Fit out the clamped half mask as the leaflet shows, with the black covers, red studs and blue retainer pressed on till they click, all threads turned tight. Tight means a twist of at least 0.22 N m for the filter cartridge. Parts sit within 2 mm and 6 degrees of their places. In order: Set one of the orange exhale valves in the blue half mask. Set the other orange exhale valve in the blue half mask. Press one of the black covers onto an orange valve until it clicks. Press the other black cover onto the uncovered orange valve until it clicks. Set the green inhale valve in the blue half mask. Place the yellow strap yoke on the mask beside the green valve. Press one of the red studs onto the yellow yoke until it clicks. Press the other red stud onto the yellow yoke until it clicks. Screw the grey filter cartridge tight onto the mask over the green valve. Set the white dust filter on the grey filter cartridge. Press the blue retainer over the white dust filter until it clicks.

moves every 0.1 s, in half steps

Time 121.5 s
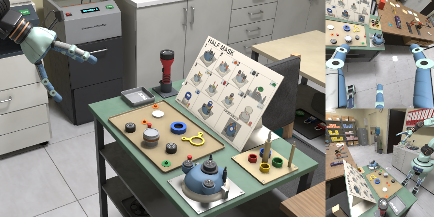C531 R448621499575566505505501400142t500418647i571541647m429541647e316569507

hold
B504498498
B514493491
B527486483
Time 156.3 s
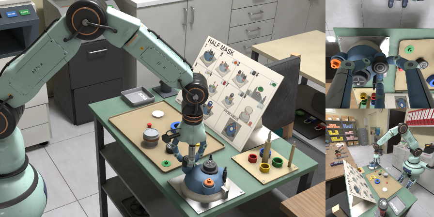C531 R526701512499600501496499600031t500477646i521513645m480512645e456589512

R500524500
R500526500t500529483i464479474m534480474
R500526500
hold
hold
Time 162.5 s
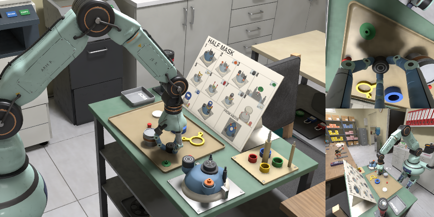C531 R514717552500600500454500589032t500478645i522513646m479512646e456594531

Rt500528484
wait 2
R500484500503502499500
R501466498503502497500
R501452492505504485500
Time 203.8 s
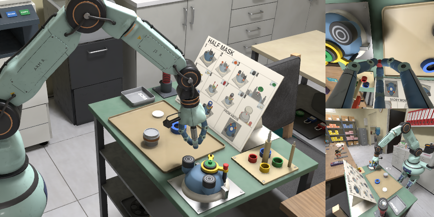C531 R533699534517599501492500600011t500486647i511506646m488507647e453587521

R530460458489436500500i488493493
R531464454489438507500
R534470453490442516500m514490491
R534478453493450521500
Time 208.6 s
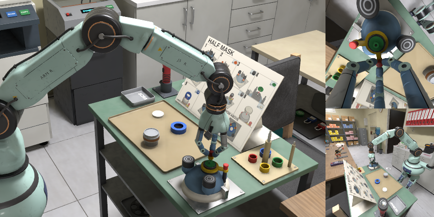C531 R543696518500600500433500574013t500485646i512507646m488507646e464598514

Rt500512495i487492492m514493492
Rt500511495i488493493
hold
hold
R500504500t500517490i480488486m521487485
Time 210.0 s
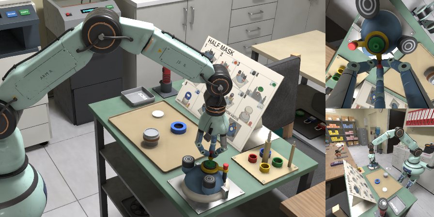C531 R543697518501600500433500574009t500488645i510506644m490507645e465599514

R501492503
R501490503
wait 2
Rt500521487i474485480m526484480
Rt500508497i490494495m510494495
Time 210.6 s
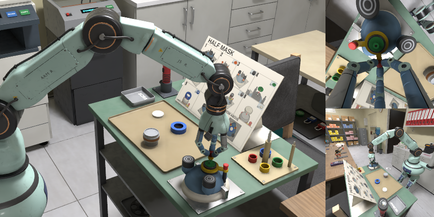C531 R543697518500600500433500574009t500487645i510506645m490507645e465598514

Rt500499500i501500500m499500500
Rt500497500i502501500m498501500
Rt500497499i502502499m497502499
R500498500i501501499
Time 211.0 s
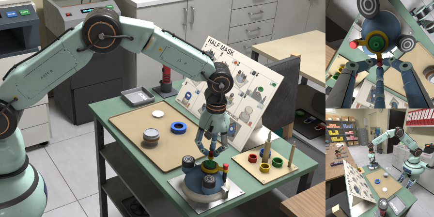C531 R544696519500600500433500574015t500484646i514508646m487508646e464598514

hold
Ri501501500
Rt500499501i502501501m498501501
Rt500498501i503501501m498501501
Rt500498501m498501501
Rm498500501
hold
R500498500t500493500i506504500m494503500
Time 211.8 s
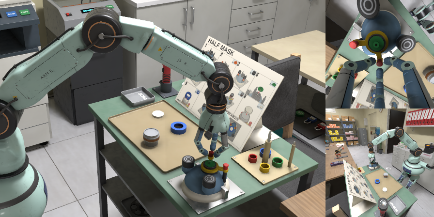C531 R544696519500600500433500574022t500481646i517509646m483510646e464598514

R500484500t500482500i516509500m484509500
R497468501501500498500t500478500i519511500m481511500
R482466515501500485500
R464474530504500472500
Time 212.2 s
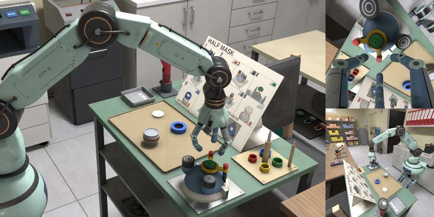C531 R542691520505600501433503574063t500460647i534519646m466519647e460593515

R452484540506500464500i503502500
R443492546509500463500
R434500555510500465500
R427504561511500470500
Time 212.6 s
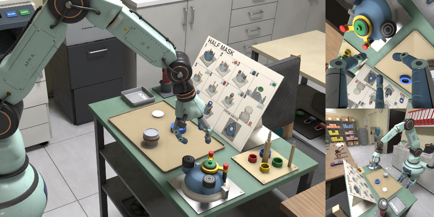C531 R531689530531595507436516575069t500457647i536521646m463521647e442578517

R423508568511498483500
R419514573508498494500
R421520574506498506500
R423522572505498515500
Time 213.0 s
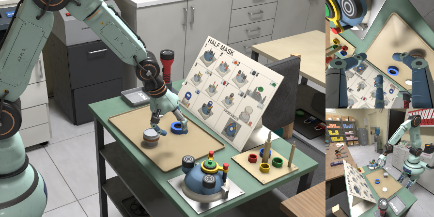C531 R514692545537592512436516575069t500457647i536521646m463521647e431573520

R432524565499498525500
R439526559492498533500
R452528551487500536500
R462532542485500537500
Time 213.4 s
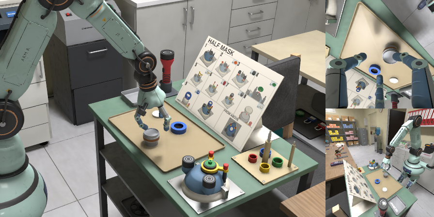C531 R500697558517598508434506575069t500457647i536521646m463521647e433575526

R475532529487500531500
R485530518490500522500
R493520508495500513500
hold
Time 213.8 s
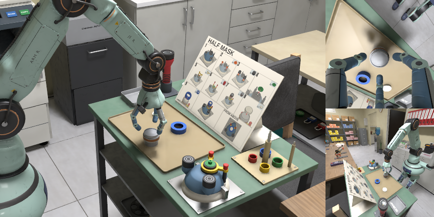C531 R495703562500600500433500574069t500457647i536521646m463521647e440581532

hold
hold
R503516499
R504532499
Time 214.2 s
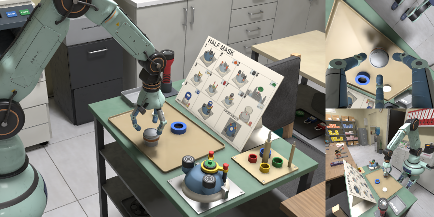C531 R495704562500600500433500574069t500457647i536521646m463521647e441582532

R504536499
R502532501
R500524500
R500516500
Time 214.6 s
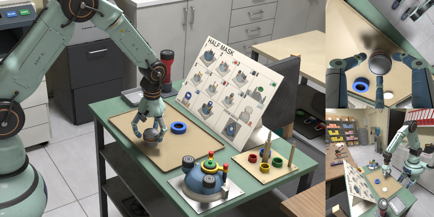C531 R496711562499600500433500574069t500457647i536521646m463521647e445585534

R500508500
hold
hold
Rt500505500i496498500m504498500
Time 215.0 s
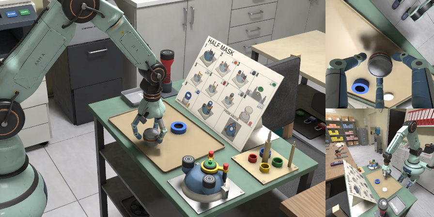C531 R496712562500600500433500574069t500457647i536521646m463521647e445586534

hold
Rt500505500i496498500m504498500
Rt500505500i496498500m504497500
Rt500505500i496498500m504497500
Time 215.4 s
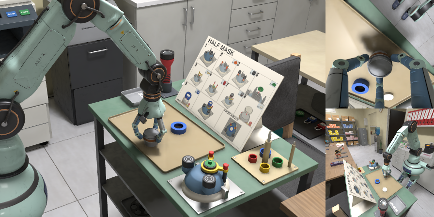C531 R496712562500600500433500574057t500464647i532519646m468518647e445586534

Rt500505500i496498500m504497500
Rt500501500i499499500m501500500
Rt500513496i485491495m516491494
Rt500525490i470483485m530483485
Rt500533484i461478476m539477476
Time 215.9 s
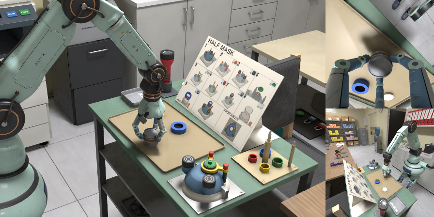C531 R496712562500600500433500574053t500466646i530517646m470518646e445586534

Rt500532485
Ri463478478
Rt500530486
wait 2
R500484500501498498500
R501466496502498494500
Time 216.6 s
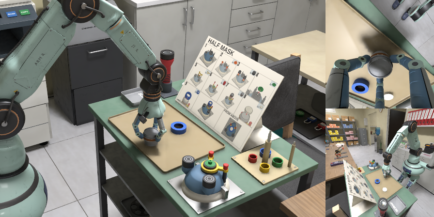C531 R496711562500600500433500574051t500467646i529517646m470518646e444585534

R507452487507496486500
R514446478513492475500
R523446466513490469500
R530452458510490467500
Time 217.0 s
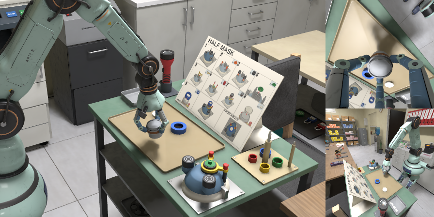C531 R499700558516598509429506571051t500467646i529517646m470518646e435576526

R540456446506486466500
R548458437501484468500
R556458427494482476500
R562462422487480483500
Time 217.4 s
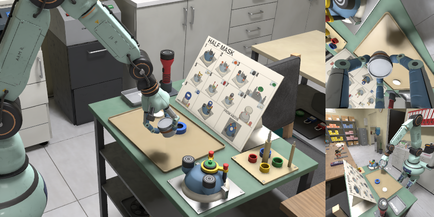C531 R510691545536592513424521562051t500467646i529517646m470518646e429572519

R567466420483478489500
R568472418480478495500
R568476418481480506500
R566480422479480516500
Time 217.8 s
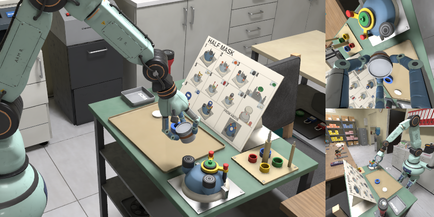C531 R524684528537593508416529546051t500467646i529517646m470518646e433573515

R562484427483482524500
R558490434487486529500
R553496440490488533500
R546500449493490531500m537476477
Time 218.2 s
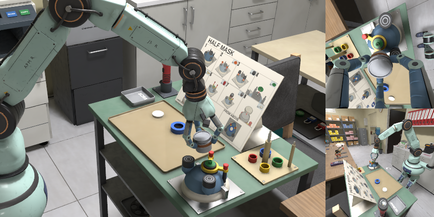C531 R535682514519598502407517534051t500467646i529517646m470518646e449582512

R536508460497494527500
R523514472497496520500
R512510485499498510500
hold
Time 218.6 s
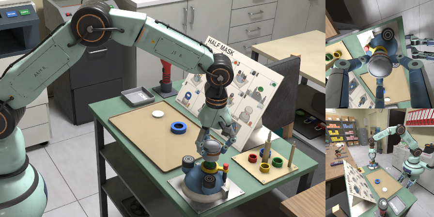C531 R542684506500600500404500529051t500467646i528517646m470517646e460592509

R499500502500500500500
R499500502
hold
hold
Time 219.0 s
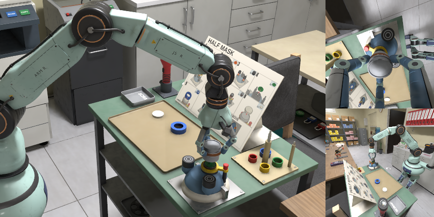C531 R542684506500600500404500529051t500467646i528517646m470517646e460592509

R500508500
R501516503
R501520503499500502500
R500520500
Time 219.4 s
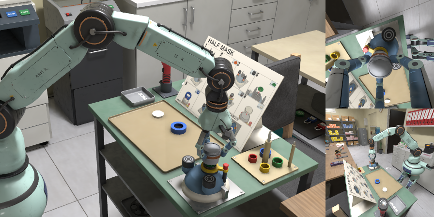C531 R542687507499600500404499529051t500467646i528517646m470517646e461594509

R500518500
R500514500
R500510500
R500508500
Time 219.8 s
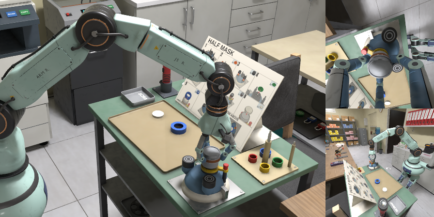C531 R542690506499600500404499529051t500467646i529518646m470517646e462595509

R500506500
R500502500
hold
hold
R500502500500546500500
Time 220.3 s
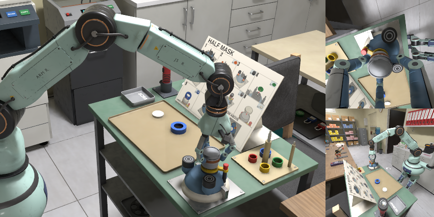C531 R542690506499600500405499532051t500467646i529517646m470518646e462595509

R500502500500592500500
R502502501500610500500
R502502501500608500500
R502502501498608499500
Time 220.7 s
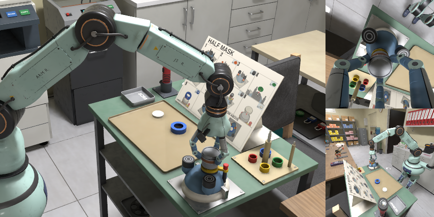C531 R542691506499600500458500591051t500467646i529517646m470518646e462595509

R502502501498610499500
R502502501500610500500
R502502501500608500500
R502502501500608500500
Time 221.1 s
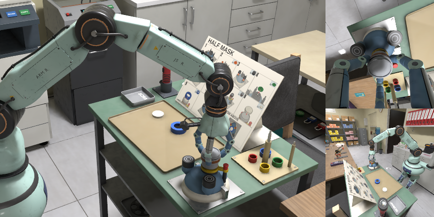C531 R541691506499600500538501592051t500467646i529517646m471518646e462595509

R502502501500610500500
R503502499500612500500
R503502499500610500500
R503502499500608500500
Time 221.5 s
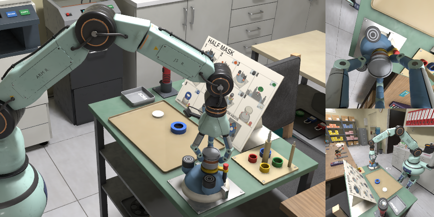C531 R541691507499600500594501534051t500467646i529517646m471517646e462595509

R503502499500608500500
R503502499500610500500
R503502499498612499500
R503502499498610499500
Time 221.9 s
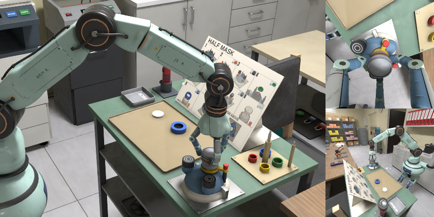C531 R541691507499600499589501454051t500467646i529517646m471517646e462595509

R503502499501608498500
R503502499501610498500
R503502499500610500500
R503502499500608500500
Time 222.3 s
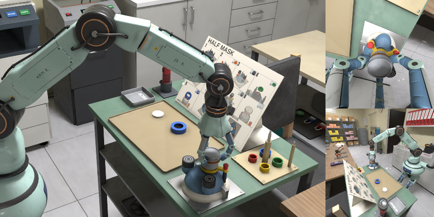C531 R542691507499600500536500407051t500467646i529517646m470517646e462595509

R501502498500610500500
R501502498500612500500
R501502498500610500500
R501502498498608499500
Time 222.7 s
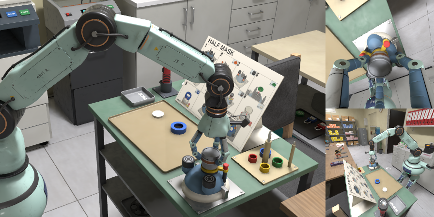C531 R542691507499600500456500410051t500467646i528517646m470517646e462595509

R500502500498610499500
R500502500500610500500
R500504500500602500500t500524490i471483485m529481485
R500502500500564500500t500508498i489494497m511493497
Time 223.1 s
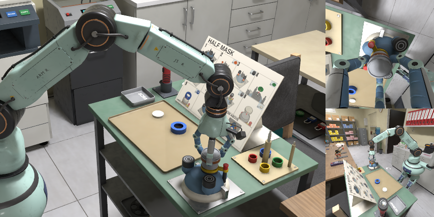C531 R542691506499600500403499476052t500466646i529517646m470517646e462595509

R502502501500524500500t500499500i501500500m499500500
Rt500497500i502502500m498501500
Rt500495500i504502500m496502500
Rt500493500i506503500m494503500
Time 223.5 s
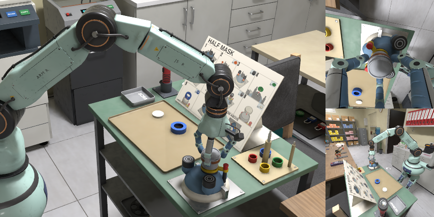C531 R542691506499600500402499480060t500462646i532519646m467519646e462595509

R500502500i506503500
Rm497502500
R500500500500492500500t500499501i502501501
R500498500500454500500
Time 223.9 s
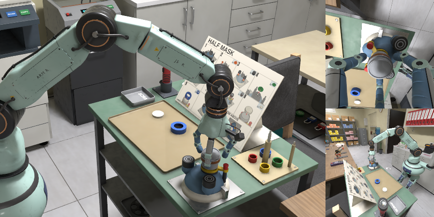C531 R542692506499600500403499478070t500458646i537522646m463521646e463595509

R500500500500414500500
R500500500500394500500
R500500500500390500500
R500500500500390500500
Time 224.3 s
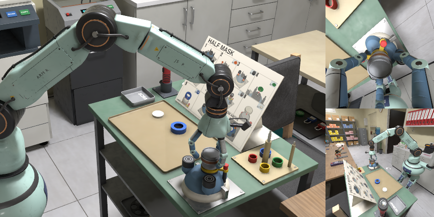C531 R542691506499600500450500413070t500458647i537522647m463521646e462595509

R500500500500390500500
R500500500500390500500
R500500500500390500500
R500500500500390500500
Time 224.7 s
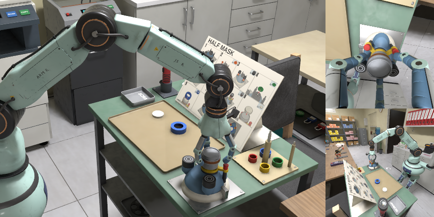C531 R542692506500600500530500405070t500458647i537522647m463521646e462595509

R500500500500390500500
R500500500499392502500
R500500500499392502500
R500500500500392500500
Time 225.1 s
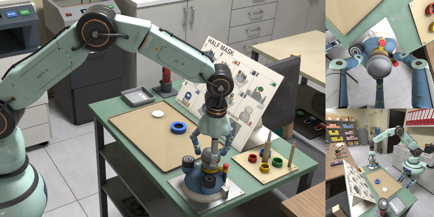C531 R542692507499600499590500457070t500458647i537522647m463521646e462595509

R500500500502390501500
R500500500500392500500
R501500498500390500500
R500500500499390502500
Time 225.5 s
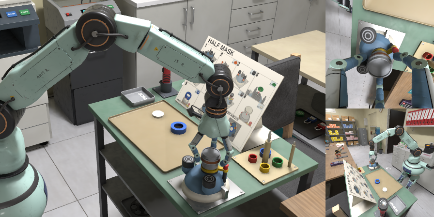C531 R542691506500600500593500537070t500458647i537522647m463521646e462595509

R500500500499392502500
R500500500500392500500
R500500500500390500500
R500500500500392500500
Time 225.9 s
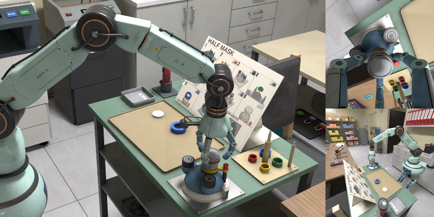C531 R542691506499600500536500593070t500458647i537522647m463521646e462595509

R500500500500392500500
R500500500500390500500
R500500500500392500500
R500500500500392500500
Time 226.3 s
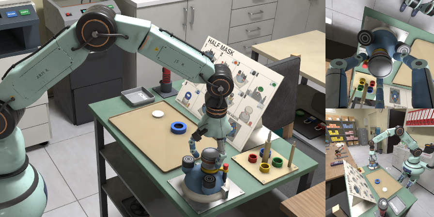C531 R542691506500600500457500590070t500458647i537522647m463521646e462595509

R500500500500390500500
R500500500500390500500
R500500500500398500500
R500500500500436500500
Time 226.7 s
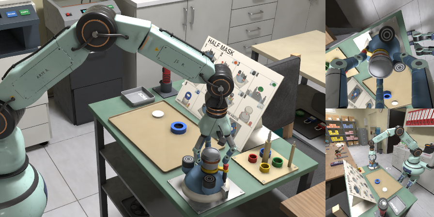C531 R542691506499600500406499535070t500458647i537522647m463521646e463595509

hold
hold
hold
Rt500506500i495497500m504498501
hold
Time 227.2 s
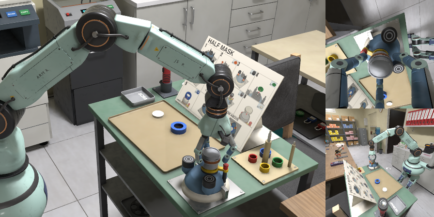C531 R542691506499600500405499532065t500461647i535521647m464521647e463595509

Rt500506500i495497500
Rt500506500i495497500m505497500
Rt500506500i495497500m505497500
Rt500506500i499499500m505497500
Rt500507498i491495497m508495498
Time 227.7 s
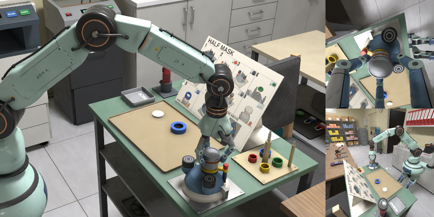C531 R542691506500600500405499532055t500467648i532518647m469518647e462595509

Rt500519492i476486489m523486490
Rt500530485i463478478m536479479
Rt500532483i460477475m539477475
R498498499500524500500t500531484m539478476
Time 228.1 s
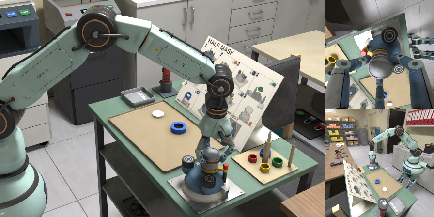C531 R542692506499600500406499534051t500469646i530517646m470517646e463595509

R497498501500568500500t500531485
R497498501500598500500i461478476
R499498502500608500500m538478477
R499498502500610500500
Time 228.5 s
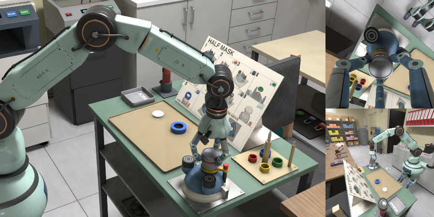C531 R542692506499600500451500587051t500469646i530517646m470518646e463595509

R499498502500610500500
R499498502500608500500
R501498503500610500500
R501498503500612500500
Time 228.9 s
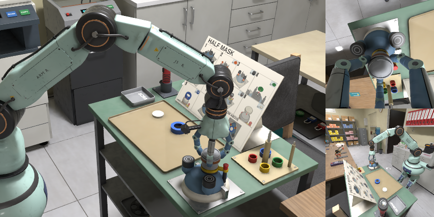C531 R541692506499600500531500595051t500469646i530517646m471518646e462595509

R503498503498610499500
R503498503498610499500
R503498503501610498500
R504498501501612498500
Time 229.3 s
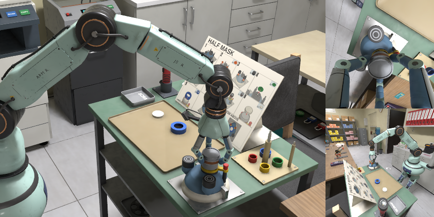C531 R541692506499600500590501543051t500468646i530517646m471517646e462595509

R504498501500610500500
R506498502500612500500
R506498500499610497500
R504498499499610497500
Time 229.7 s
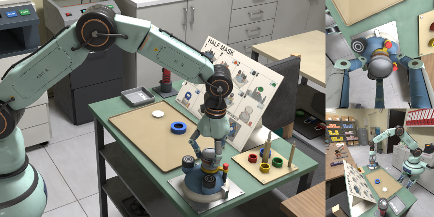C531 R541692507499600500593500463051t500468646i530517646m470517646e462595509

R504498499500610500500
R505498498500612500500
R505498498501610498500
R503498497499610497500i460480477m538479477
